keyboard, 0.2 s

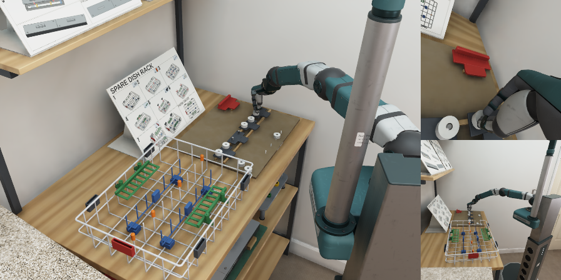R 193 943 1532, -3 100 1, -29 -2 96, 0, tips 15 37 125, 16 57 126, 6 43 74. Base. Camera 998, 0 58 81, 100 0 0

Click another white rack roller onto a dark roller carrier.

> f4
